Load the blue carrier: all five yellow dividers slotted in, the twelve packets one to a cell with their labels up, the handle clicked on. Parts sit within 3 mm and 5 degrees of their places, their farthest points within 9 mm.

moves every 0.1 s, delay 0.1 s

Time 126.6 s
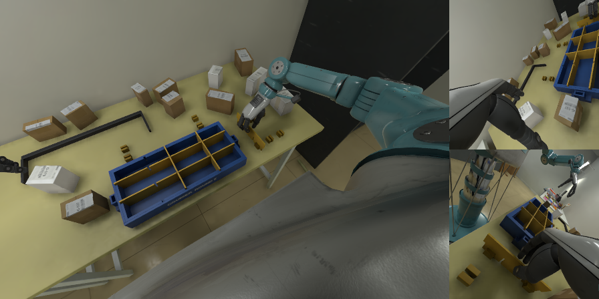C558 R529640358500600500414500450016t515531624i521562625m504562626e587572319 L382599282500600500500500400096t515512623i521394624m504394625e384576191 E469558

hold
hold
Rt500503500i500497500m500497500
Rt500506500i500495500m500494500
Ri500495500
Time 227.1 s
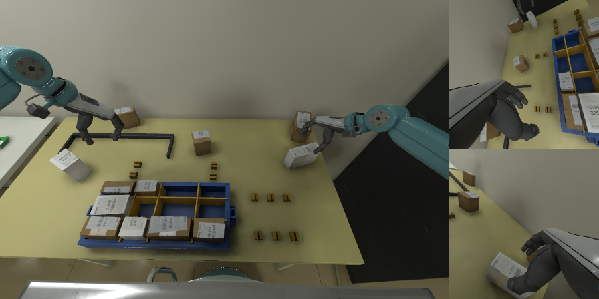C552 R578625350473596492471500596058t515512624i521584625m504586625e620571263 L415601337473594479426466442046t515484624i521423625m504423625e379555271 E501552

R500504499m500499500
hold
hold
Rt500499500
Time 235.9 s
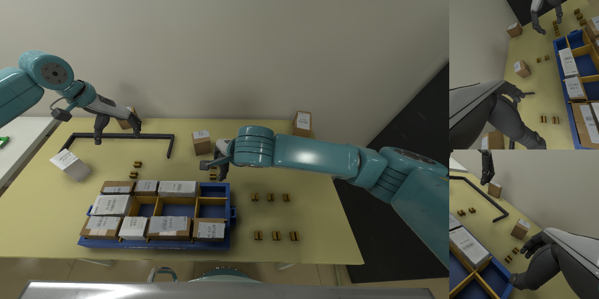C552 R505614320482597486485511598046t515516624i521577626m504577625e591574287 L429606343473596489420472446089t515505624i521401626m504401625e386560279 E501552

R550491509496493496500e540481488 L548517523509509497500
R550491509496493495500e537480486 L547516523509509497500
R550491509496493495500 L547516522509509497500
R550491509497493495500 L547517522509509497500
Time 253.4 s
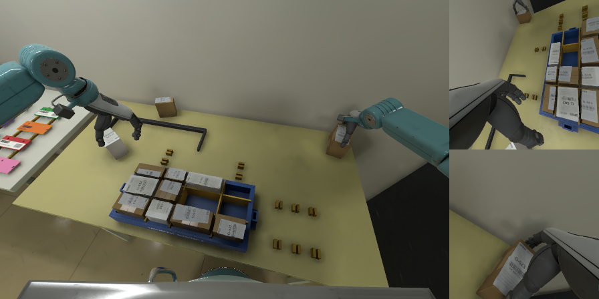C552 R622634369502600503546497589096t515480619i521608623m504608625e613567276 L428600336473594479426466442074t515498625i521409625m504409625e382557276 E501552

Rt500504501i500499500m500499500
Rt500509503i500494502m500499500
Rt500514505i500491503m500497501
Rt500517505i500489504m500494501
R500493500
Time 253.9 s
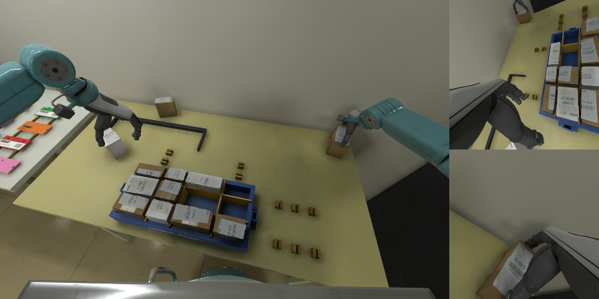C552 R622634369502600503546497589096t515482620i521607624m504606625e613567276 L428600336473594479426466442074t515498625i521409625m504409625e383557276 E501552

R499483500t500515504
R489474496501496501500t499513503i500487504m500493501
R474472488501490501500
R463479481501486501500
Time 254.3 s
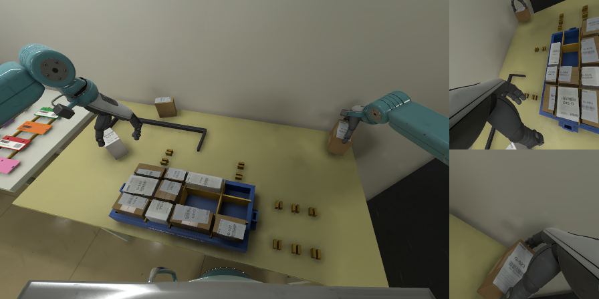C552 R617625367501600503540497591096t515484621i521608623m504607625e618564271 L428600336473594479426466442074t515498625i521409625m504409625e382557276 E501552

R456487479501483501500
R453492478500482501500
R452493477500481501500e510494488
R452492477501481502500
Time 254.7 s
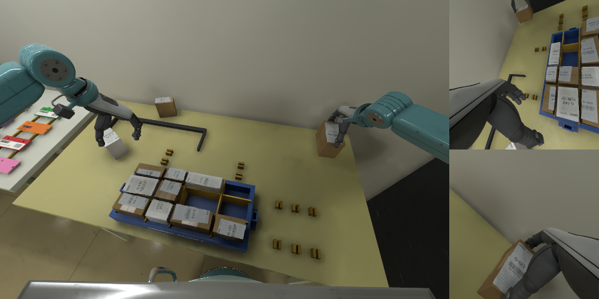C552 R597620357499600504516496599096t515484621i521608623m504607625e623562265 L428600336473594479426466442074t515498625i521409625m504409625e382557276 E501552

R452492478501482502500
R452493478500482502500
R452493478500481502500
R453493477500481502500
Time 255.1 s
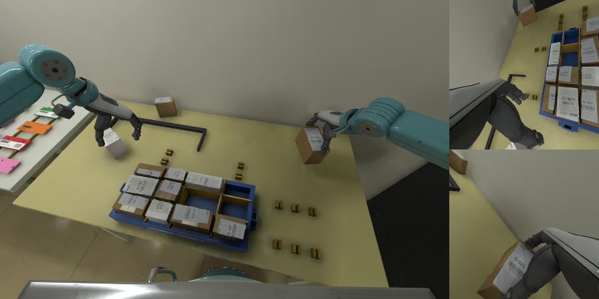C552 R576617348495600505488495599096t515484621i521608623m504607625e624561263 L428600336473594479426466442074t515498625i521409625m504409625e382557276 E501552

R453493477500482502500t499511502m500492501
R453493478500482502500e496499507
R453492478500482502500
R453491478500482502500
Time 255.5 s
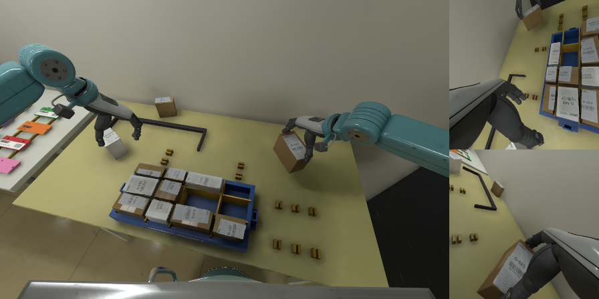C552 R556614339492600504462493592096t515484621i521608623m504607625e623562265 L428600336473594479426466442074t515498625i521409625m504409625e382557276 E501552

R452493478500481502500
R453493478500481502500
R453492478500482502500
R453492478499482502500
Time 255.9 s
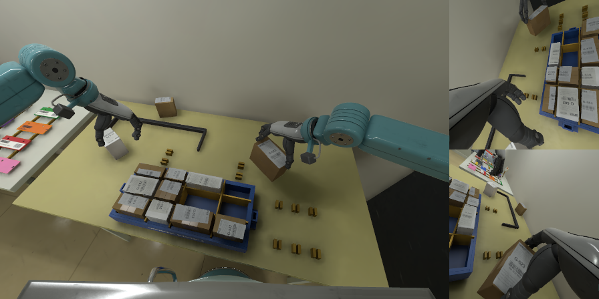C552 R535611330489599501438492578096t515484621i521608623m504607625e617564272 L428600336473594479426466442074t515498625i521409625m504409625e382557276 E501552

R453493478499482502500e480502521
R453493478499482502500e478501522
R453492478500482502500e474502522
R453492479500482501500
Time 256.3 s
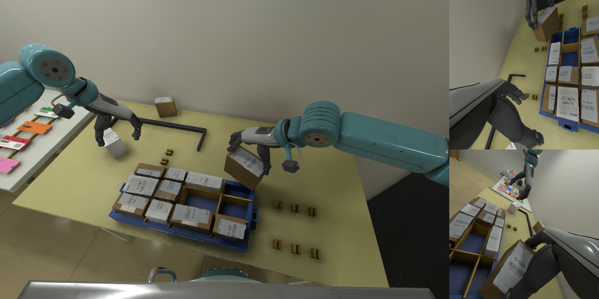C552 R514608320487599497420491559096t515484621i521608623m504607625e608565281 L428600336473594479426466443074t515498625i521409625m504409625e382557276 E501552

R453492478499482501500t498510502i499486504
R453492478499482502500
R454493479499482502500
R461494482499485501500
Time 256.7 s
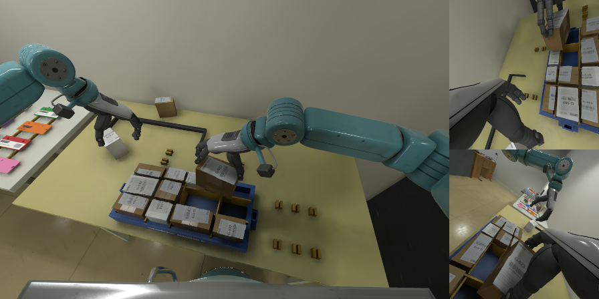C552 R494605311487599492407490535096t515484621i521607624m504607625e593566290 L428600336473594479426466442074t515498625i521409625m504409625e382557276 E501552

R469494485499488501500
R481498491499493501500
R493503497
R499505500
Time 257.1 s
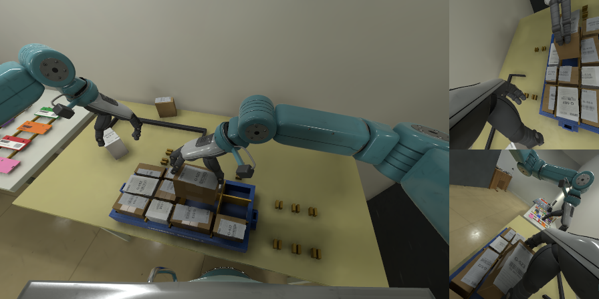C552 R485604307487599490404490524096t515484621i521607624m504607625e585567294 L428600336473594479426466442074t515498625i521409625m504409625e383557276 E501552

R500504500
R500502500
hold
hold
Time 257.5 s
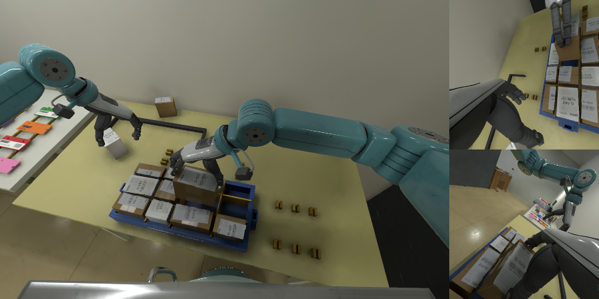C552 R485606307487599489404490525096t515484621i521607624m504607625e585567293 L428600336473594479426466442074t515498625i521409625m504409625e382557276 E501552

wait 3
R501500500
hold
hold
R500499500t499509502i500485504m500498500
Rt499506502i500491503m500496501
Rm500494501
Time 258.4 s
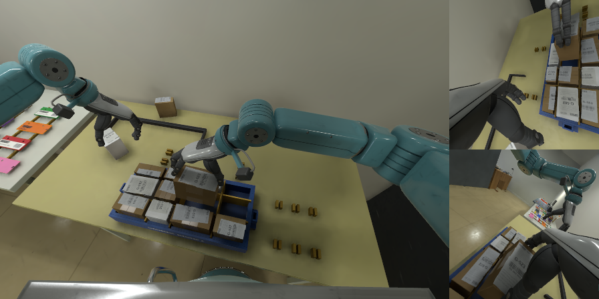C552 R485606307487599489404490525096t515484621i521607624m504608625e585567293 L428600336473594479426466442074t515498625i521409625m504409625e382557276 E501552

Rm499492501
Rt500508502i499492502m499492501
Rt500509502m499492501
Ri500495502
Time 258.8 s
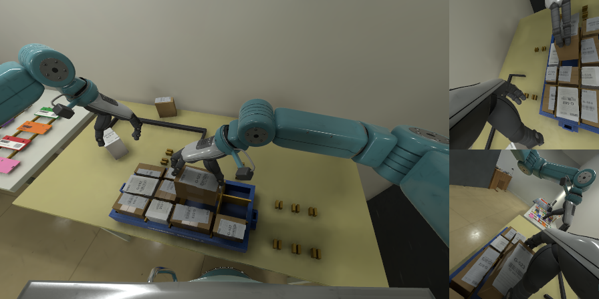C552 R485606307487599490404490525096t515482621i521607624m504606625e585567293 L428600336473594479426466442074t515498625i521409625m504409625e382557276 E501552

hold
hold
hold
R499500500497498502500
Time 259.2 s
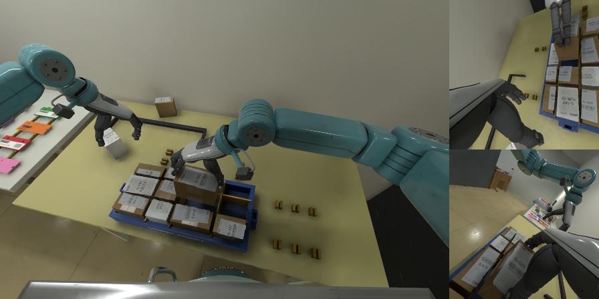C552 R485606307487599490404490525096t516483621i521608623m503607625e585567293 L428600336473594479426466442074t515498625i521409625m504409625e382557276 E501552

R498503501494497503500
R498513500
R498522499499500501500e499509496
R499522499
